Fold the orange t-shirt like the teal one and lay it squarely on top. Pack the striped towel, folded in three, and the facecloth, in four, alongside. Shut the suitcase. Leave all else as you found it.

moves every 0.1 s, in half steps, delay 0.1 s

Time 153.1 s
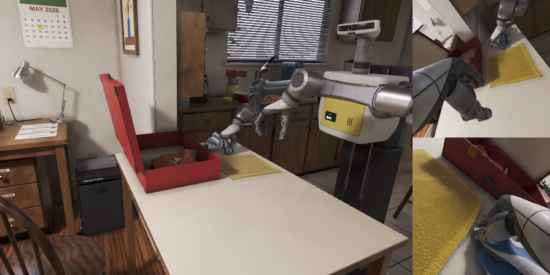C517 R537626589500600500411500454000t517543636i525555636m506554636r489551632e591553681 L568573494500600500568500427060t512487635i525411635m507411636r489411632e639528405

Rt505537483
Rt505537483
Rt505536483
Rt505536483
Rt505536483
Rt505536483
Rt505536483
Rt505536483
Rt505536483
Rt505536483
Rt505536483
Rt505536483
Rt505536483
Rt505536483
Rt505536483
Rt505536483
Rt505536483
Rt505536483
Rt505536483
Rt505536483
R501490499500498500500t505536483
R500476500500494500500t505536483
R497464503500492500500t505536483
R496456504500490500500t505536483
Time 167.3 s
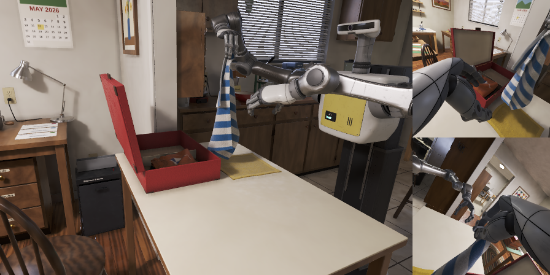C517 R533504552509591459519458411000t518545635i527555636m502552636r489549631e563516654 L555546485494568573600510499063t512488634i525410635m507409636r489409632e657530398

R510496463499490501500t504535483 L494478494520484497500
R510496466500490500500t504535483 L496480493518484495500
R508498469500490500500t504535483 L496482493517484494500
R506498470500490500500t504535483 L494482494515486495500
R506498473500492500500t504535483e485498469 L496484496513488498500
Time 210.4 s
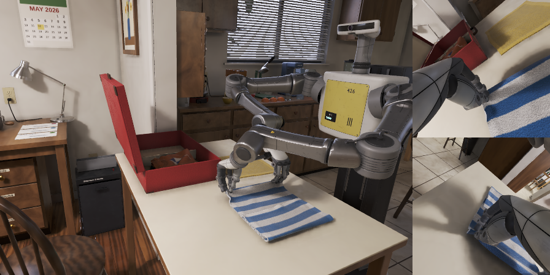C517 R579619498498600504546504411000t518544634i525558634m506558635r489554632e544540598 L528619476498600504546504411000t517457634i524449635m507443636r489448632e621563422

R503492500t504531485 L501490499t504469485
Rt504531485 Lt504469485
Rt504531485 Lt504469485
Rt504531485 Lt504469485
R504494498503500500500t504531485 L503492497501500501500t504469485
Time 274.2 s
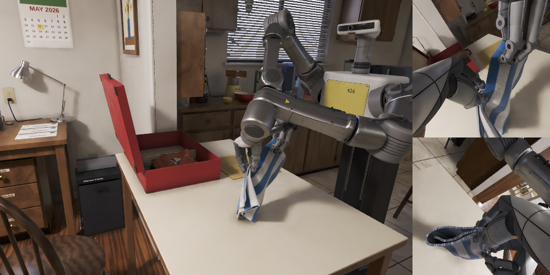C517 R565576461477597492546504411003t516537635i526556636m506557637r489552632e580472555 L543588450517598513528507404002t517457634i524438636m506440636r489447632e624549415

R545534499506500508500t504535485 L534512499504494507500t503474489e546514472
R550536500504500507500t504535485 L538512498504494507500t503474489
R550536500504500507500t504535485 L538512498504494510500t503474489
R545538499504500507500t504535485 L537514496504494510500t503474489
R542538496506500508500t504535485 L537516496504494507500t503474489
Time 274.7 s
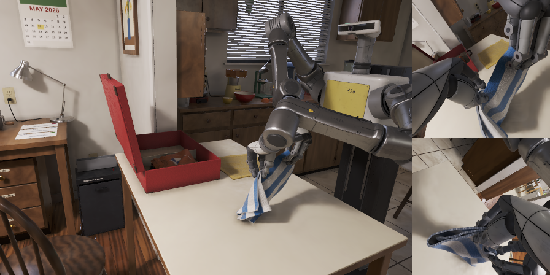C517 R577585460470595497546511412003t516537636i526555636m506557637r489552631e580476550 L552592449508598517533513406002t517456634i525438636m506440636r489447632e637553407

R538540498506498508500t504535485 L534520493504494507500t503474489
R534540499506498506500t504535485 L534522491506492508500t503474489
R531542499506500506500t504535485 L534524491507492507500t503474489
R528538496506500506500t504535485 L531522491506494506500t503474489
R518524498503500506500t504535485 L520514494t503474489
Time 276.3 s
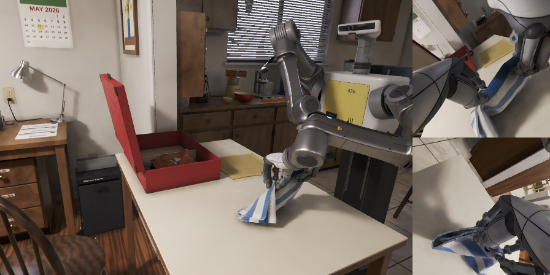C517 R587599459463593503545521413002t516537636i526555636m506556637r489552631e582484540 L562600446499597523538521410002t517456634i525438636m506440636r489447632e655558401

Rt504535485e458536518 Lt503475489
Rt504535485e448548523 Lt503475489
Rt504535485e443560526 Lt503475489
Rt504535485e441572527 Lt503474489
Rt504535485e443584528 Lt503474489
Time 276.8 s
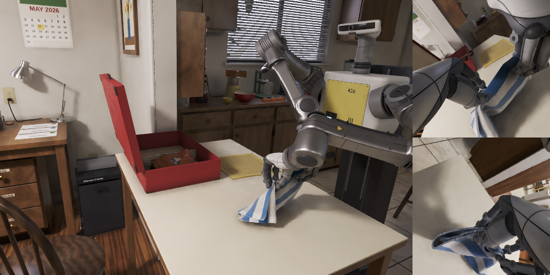C517 R587599459463593503545521413002t516537636i526555636m506556637r489552631e570494546 L562600446499597523538521410002t517456634i525438636m506440636r489447632e655558401

Rt504535485e448594525 Lt503475489
Rt504535485e454600525 Lt503475489
Rt504535485e461606524 Lt503475489
R507508501501500501500t504535485e478592509 L507504498501498501500t503474489
R517524500504498504500t504535485e498558487 L520514494503494506500t503474489
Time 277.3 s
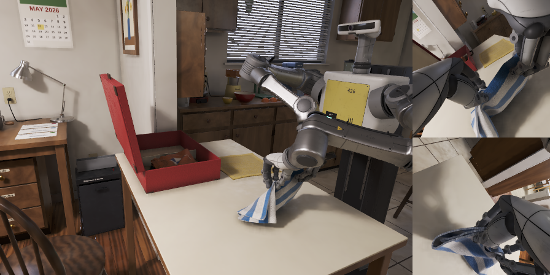C517 R587599459463593503545520413002t516537636i526555636m506556637r489552631e556519554 L562600446499597523538521410002t517456634i525438636m506440636r489447632e655558401

R525536497507498507500t504535485e513530469 L528522488504494507500t503475489
R525536494506500508500t504535485e516516468 L532526486506494508500t503475489
R521534495504500507500t504535485 L525526488504494507500t503475489
R517532497504500504500t504535485 L520526491503496506500t503475489
R514530497503500503500t504535485 L518524492504496504500t503475489
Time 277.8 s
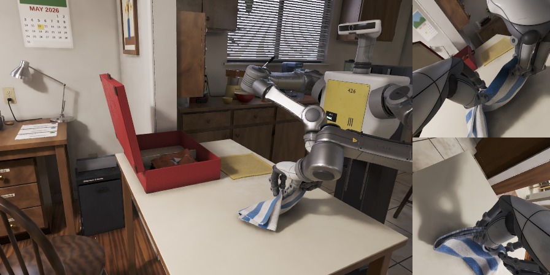C517 R592607458458591507544527414002t516537636i526555636m506556637r489552631e558528548 L568606443493596526541527413002t517456634i525438636m506440636r489446632e665561399

R514528497503500503500t504535485 L518524492503496503500t503475489
R515524495503500503500t504535485 L517522491502498504500t503475489
R515522495t504535485 L517522491502498504500t503475489e514506500
R511522497501500501500t504535485 L515522493t503475489
R510522498503500503500t504535485 L513522493501498501500t503475489
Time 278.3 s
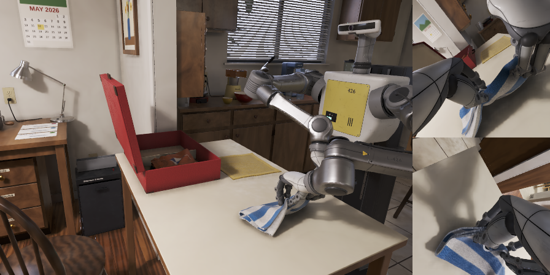C517 R595615456456589509544530415002t516537636i526555636m506556637r489552631e561533543 L572613440488595529542531415002t517456634i525438636m506440636r489446632e672564398

R510520498t504535485 L511522494501498501500t503475489
R510516496503500500500t504535485 L511520494502498504500t503475489
R508514497503500500500t504535485 L510518496t503475489
R507514498t504535485 L508516494500498503500t503475489
R506512497501500501500t504535485 L507516496501498501500t503475489
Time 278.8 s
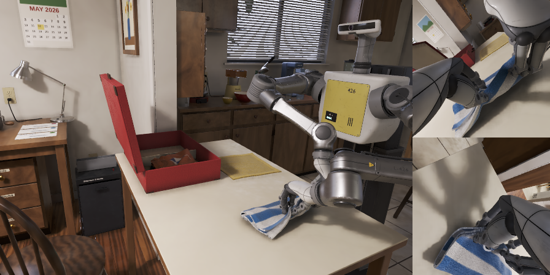C517 R597620454456589512543533416002t516537636i526555636m506556637r489552631e564536540 L575619438486594530542533416002t517456634i525438636m506439636r489447632e675567399

R506510497t504535485 L506516497501498501500t503475489
R504508498501500501500t504535485 L504510498501498501500t503475489
Rt504535485 L503504500t503475489
Rt504535485 Lt503475489
Rt504535485 Lt503475489
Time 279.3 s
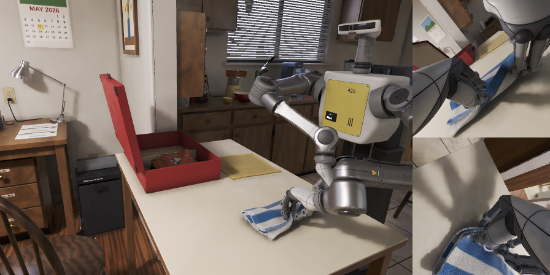C517 R598623453455588513543534417002t516537636i526555636m506556637r489552631e566538538 L576622437484594531543534417002t517456634i525438636m506439636r489447632e677569399

Rt504535485 Lt503475489
Rt504535485 Lt502479491i498515494m501507497r500498500
Rt504535485 Lt499497497i499501498m501495499r500492500
Rt504535485 Lt496519500i500485500m501482500r500472502
Rt504535485 Lt496526500i499481499m500484499r500472500
Rt504535485 Lt496527500i500480499m500485499
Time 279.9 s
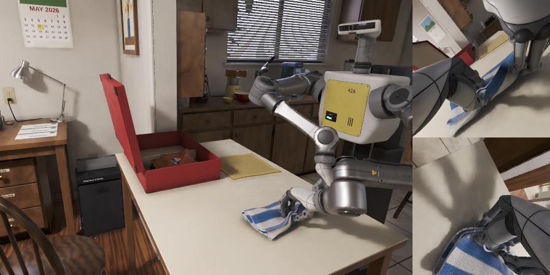C517 R598623453455588513543534417002t516537636i526555636m506556637r489552631e566538538 L576622437484594531544534417020t516465634i525430636m507428636r489428633e677569399

Rt504535485 Lt498512499i500490499m500491499
Rt504535485 Lt500503500i500497500m500494500
Rt504535485
Rt504535485
Rt504535485 Lt500499500
Rt504535485
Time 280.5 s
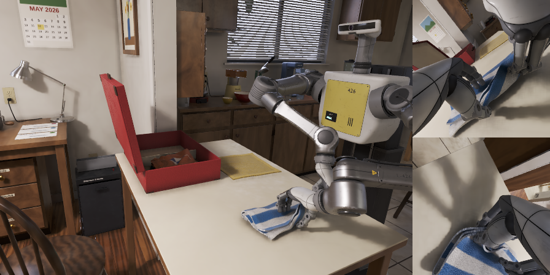C517 R598623454455588513543534416002t516537636i526555636m506556637r489552631e566538538 L576622437484594531544534417050t513482634i525416635m507416635r489416631e677569399

Rt504535485
Rt504535485
Rt504535485 L501498501
Rt504535485 L503498500
Rt504535485 L504498498
Rt504535485 L506496494
Rt504535485 L505496491497500500500
Rt504535485 L507494487
Rt504535485 L509492481497500500500
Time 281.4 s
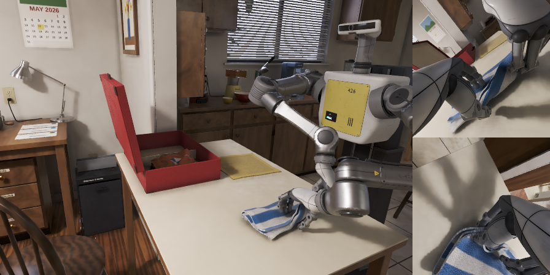C517 R598623453455588513543534416002t516537636i526555636m506556637r489552631e566538538 L576622435484594530544534417050t513482634i525416635m507416635r489416631e678568399

Rt504535485 L511490477497500497500
Rt504535485 L511490477497500497500
Rt504535485 L502484474494500497500
Rt504535485 L492480470489500495500
Rt504535485 L482474467487500493500
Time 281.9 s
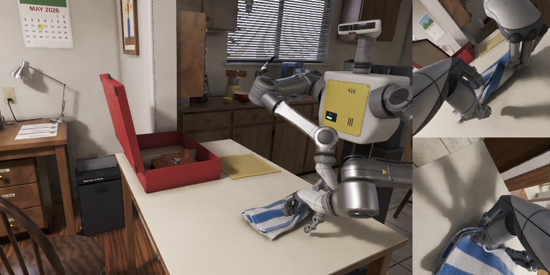C517 R598623453455588513543534416002t516537636i526555636m506556637r489552631e566538538 L578620428486595527544531416050t513482634i525416635m507416635r489416631e679566398

R500498503t504535485 L471472464487500493500
Rt504535485 L464474468487500493500e449482501
Rt504535485 L464476477487500493500e448484503
Rt504535485 L467480485489500495500e452486504
Rt504535485 L467482491490500496500
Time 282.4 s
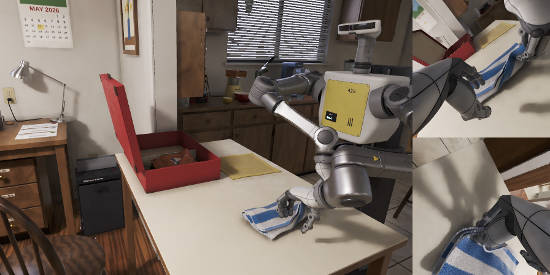C517 R598623453455588513543534416002t516537636i526555636m506556637r489552631e566538538 L571614419492598516545518413050t513482634i525416635m507416635r489416631e669561398

Rt504535485 L469486495490500496500
Rt504535485 L470488499490500496500
Rt504535485 L472490504491500497500
Rt504535485 L473490505493500499500
Rt504535485 L480492506496500499500
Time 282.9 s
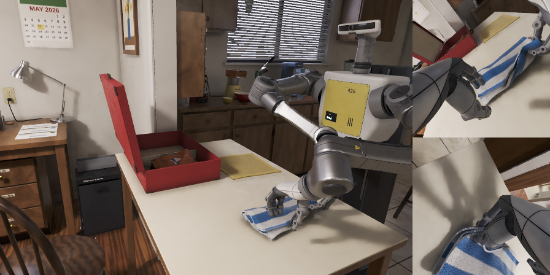C517 R598623453455588513543534416002t516537636i526555636m506556637r489552631e566538538 L562611417496600508546509412050t513482634i525416635m507416635r489416631e659558399

Rt504535485
Rt504535485
Rt504535485
Rt504535485
Rt504535485 L500502506
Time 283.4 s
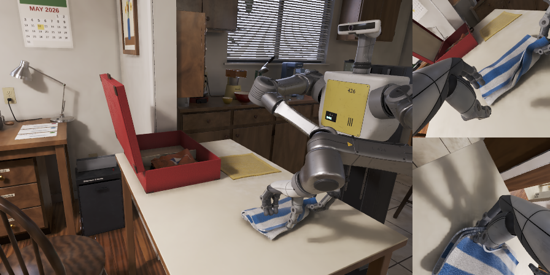C517 R598623453455588513543534416002t516537636i526555636m506556637r489552631e566538538 L560611417497600507546507411050t513482634i525416635m507416635r489416631e656558400

Rt504535485 L497506511
Rt504535485 L496512516
Rt504535485 L496514518
Rt504535485 L496518518
Rt504535485 L496520518
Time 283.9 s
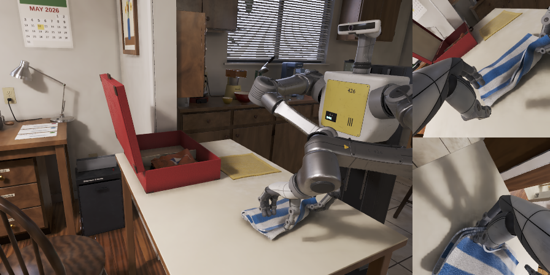C517 R598623454455588513543534416002t516537636i526555636m506556637r489552631e566538538 L559613420497600507546507411050t513482634i525416635m507416635r489416631e655560401

Rt504535485 L496522516
Rt504535485 L497522511
Rt504535485 L500524506
Rt504535485 L502526504
Rt504535485 L502524504
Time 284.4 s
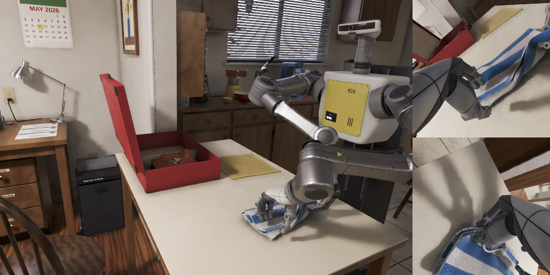C517 R598623454455588513543534416002t516537636i526555636m506556637r489552631e566538538 L558620423497600507546507411050t513482634i525416635m507416635r489416631e654563402

Rt504535485 L502522504
Rt504535485 L500520503
Rt504535485 L500518503
Rt504535485 L501514501
Rt504535485
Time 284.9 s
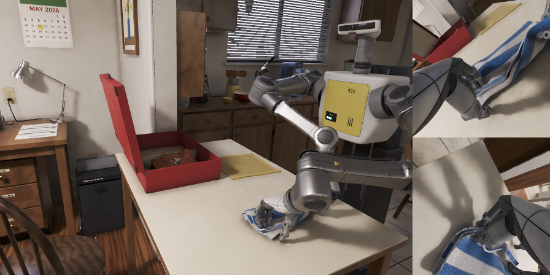C517 R598623454455588513543534416002t516537636i526555636m506556637r489552631e566538538 L558626423496600507546508411050t513482634i525416635m507416635r489416631e654567403

Rt504535485 Lm499500501
Rt504535485
Rt504535485
Rt504535485 L500508503t501497500i500503500m500502501r500504500
Rt504535485 L499508504t501495500i500505500m500504501r500505500
Rt504535485 L500508506m500504501r500505500
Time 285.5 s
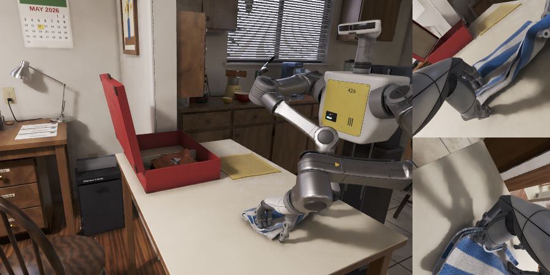C517 R598623454455588513543534416002t516537636i526555636m506556637r489552631e566538538 L558626423496600508545509411049t513482634i525417635m507417635r489417631e654567403

Rt504535485 L500508506t501496500i500505500m500504500r500505500
Rt504535485 L500508506t501496500i500505500m500504500r500505500
Rt504535485 L499508507m500504500r500505500
Rt504535485 L499508507t501497500i500504500m500504501r500506500
Rt504535485 L500508506t501497500i500504500m500503501r500506500
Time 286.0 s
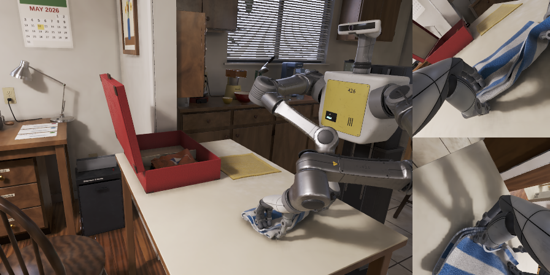C517 R598623454455588513543534416002t516537636i526555636m506556637r489552631e566538538 L557626425496600508546509411036t514475634i525423635m507423634r489425632e653567404

Rt504535485 L500508506t501497500i500504500m500503501r500506500
Rt504535485 L499510507t501497501m500504501r500506500
Rt504535485 L499510507t501497500i500504500r500506500
Rt504535485 L499508507t501496500m500503501r500506500
Rt504535485 L499510507t501495500i500503501m500503501r500506499
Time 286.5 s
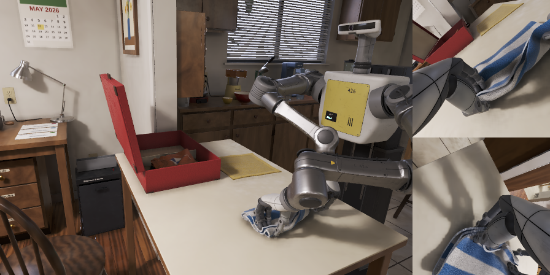C517 R598623454455588513543534416002t516537636i526555636m506556637r489552631e566538538 L556626426496600507546509411025t515471634i525429635m507430634r489434632e653568404

Rt504535485 L500510506i500502501m500503501r500507499e493498502
Rt504535485 L500508506t501495500i500502501m500503501r500506499
Rt504535485 L500510506t501494500i500503501m500503501r500505500
Rt504535485 L499510507t501494500i500503501m500503501r500505500
Rt504535485 L500510506t501493499i500504500m500503501r500505500
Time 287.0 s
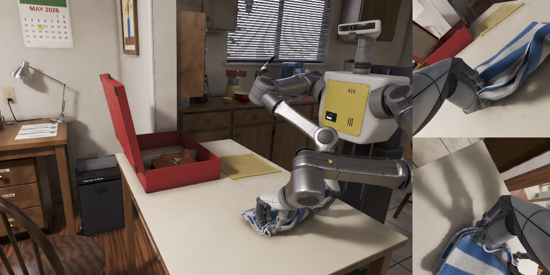C517 R598623454455588513543534416002t516537636i526555636m506556637r489552631e566538538 L555626428496600507546508411014t516466635i525436635m507436634r489441632e652567404

Rt504535485 Lt501496499i500505500m500503501r500506499
Rt504535485 L500512503i500505500m500504501r500505499
Rt504535485 Li500499500m500504501
Rt504535485 L503512500m500504501
Rt504535485 Lt501489497i499504499m500501499r500500499
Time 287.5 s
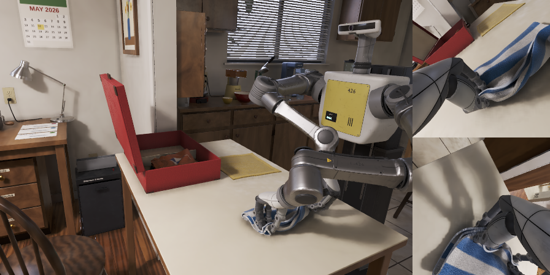C517 R598623454455588513543534416002t516537636i526555636m506556637r489552631e566538538 L555625429496600507546508411010t516467635i525441635m507441635r489447632e651567404

Rt504535485 Lt503477493i498511497m499504498
Rt504535485 Lt504467487i497517494m499507496
Rt504535485 Lt504465485i497518492m499508496
Rt504535485 Lt504466485
R500496503t504535485 L503510500t504467486r500501500
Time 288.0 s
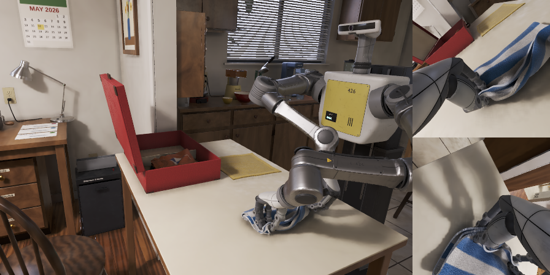C517 R598623454455588513543534416002t516537636i526555636m506556637r489552631e566538538 L555625429496600507546508411006t516463635i526442635m506441635r489446631e651567404

R497490506498500496500t504535485 L502500504t504467486
R497482509497500494500t504535485 L500488508497500500500t504467486m500509496
R495478511497502492500t504535485 L498478514t504467486m500510496
R496474513496502490500t504535485 L496470516t504467486
R496472513496502490500t504535485 L495466514499500501500t504467486r500502500
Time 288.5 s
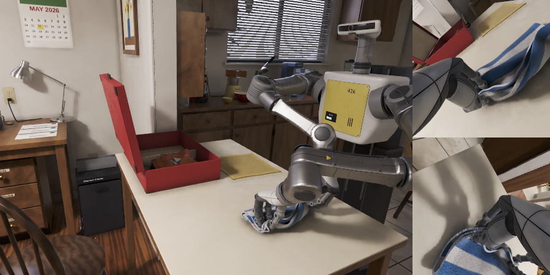C517 R597620455458590512544531416002t516537636i526555636m506556637r489552631e563537541 L554623430496600506546507411005t516462634i528443635m507440635r489445632e651566404

R496472513496502490500t504535485 L493464516t504467486i494517493
R495472514496502490500t504535485 L492464514499500501500t504467486
R493472516496502490500t504535485 L492464514t504467486m498511495r500502499
R493470516495502487500t504535485e482486530 L492462517500500503500t504466485m498512495e490492502
R492466517495502487500t504535485 L492460517t504466485r500502499e489484500
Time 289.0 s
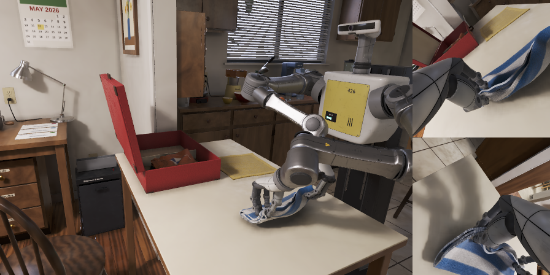C517 R596613458467594508545523414002t516537636i526555636m506556637r489552631e558535548 L552615433495600505546507411004t516462635i530444635m507439636r489446632e650562403

R492464517496502490500t504535485 L491458516499498501500t504466485
R492462517497500492500t504535485 L491458516499498501500t504466485r500502499
R489460517498498493500t504535485 L491456516499496501500t504466485
R488456519498498493500t504535485 L491454516500496503500t504466485
R488454519500500492500t504535485 L489452517500496503500t504466485
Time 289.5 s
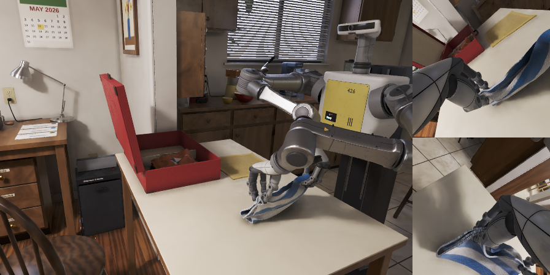C517 R594604461476597505546516413002t516537636i526555636m506556637r489552631e554530557 L549604437493600504547507412004t516462635i530444635m506440636r489447632e648558403

R485452519500500492500t504535485 L486452517499496501500t504466485
R482454519498498493500t504535485 L486454515499496501500t504466485
R485462519498498493500t504535485 L488460513500496503500t504466485
R492478512t504535485 L495476509t504466485
Rt504535485 Lt504466485
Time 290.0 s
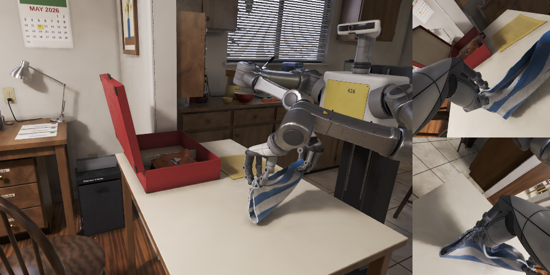C517 R590592466482598503549511413002t516537636i526555636m506556637r489552631e551523565 L545593440491600504551508414004t516462635i530444635m506440636r489447632e646553403

Rt504535485 L501498501t504466485
Rt504535485 Lt504466485
R502498504t504535485 Lt504466485
Rt504535485 Lt504466485
Rt504535485 Lt504466485
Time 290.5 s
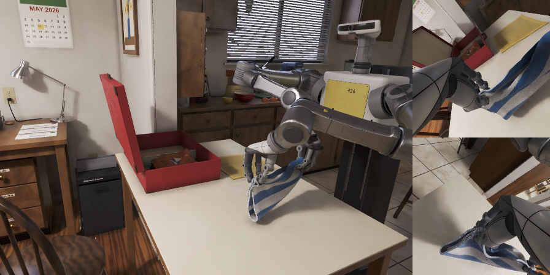C517 R589592466483598503549511413002t516537636i526555636m506556637r489552631e551523565 L545592440491600504551508414004t516462635i530444635m506440636r489447632e646553403

Rt504535485 Lt504466485
Rt504535485 Lt504466485
Rt504535485 Lt504466485
Rt504535485 Lt504466485
Rt504535485 Lt504466485
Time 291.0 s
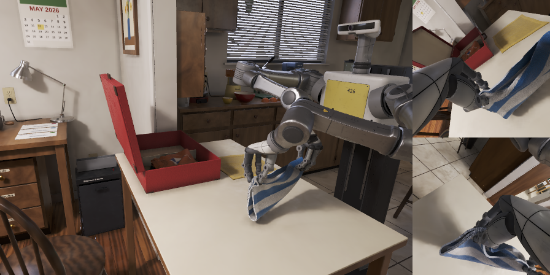C517 R589592466483598503549511413002t516537636i526555636m506556637r489552631e551523565 L545592440491600504551508414004t516462635i530444635m506440636r489447632e646553403

Rt504535485 Lt504466485
Rt504535485 Lt504466485
Rt504535485 Lt504466485
Rt504535485 Lt504466485
Rt504535485 Lt504466485
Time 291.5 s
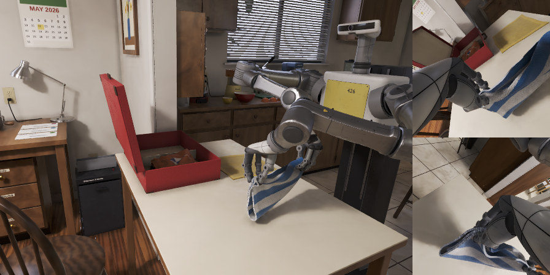C517 R589592466483598503549511413002t516537636i526555636m506556637r489552631e551523565 L545592440491600504551508414004t516462635i530444635m506440636r489447632e646553403

Rt504535485 Lt504466485
Rt504535485 Lt504466485
Rt504535485 Lt504466485
R493488510500500497500t504535485 L496486507499498501500t504466485
R485474519498498496500t504535485 L489474512499494501500t504466485
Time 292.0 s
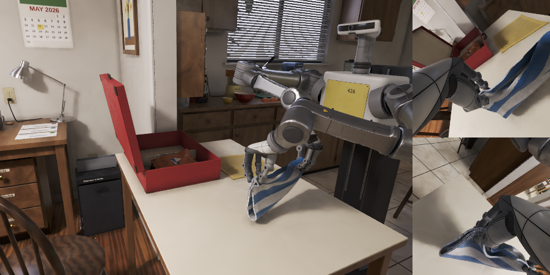C517 R589592466483598503549511413002t516537636i526555636m506556637r489552631e551523565 L545592440491600504551508414004t516462635i530444635m506440636r489447632e646553403

R478466523498492496500t504535485 L483466515499490501500t504466485
R475468523500488497500t504535485 L482468516499488501500t504466485
R474470522501486499500t504535485e496482521 L481470512499486501500t504466485
R472470521501486499500t504535485e496484521 L479470510500484503500t504466485
R468470522501486499500t504535485 L479470510500484503500t504466485
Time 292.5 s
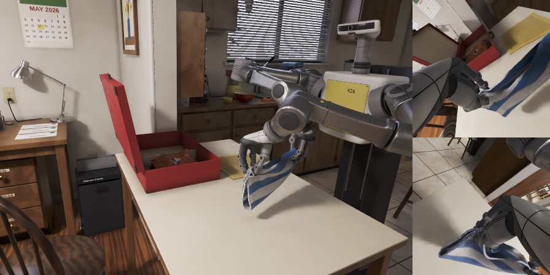C517 R583585471485599501555509417002t516537636i526555636m506556637r489551631e549519572 L541585443490599502558508419004t516462635i530444635m506440636r489447631e643550404

R467472524503488500500t504535485 L478470512499486501500t504466485
R462474522503488500500t504535485 L475472512499486501500t504466485
R461474521501486499500t504535485 L473474508500486503500t504466485
R459476519501486499500t504535485 L472474506500486503500t504466485e476486511
R457476520503488500500t504535485 L473474505499486501500t504466485r500501500e476482511
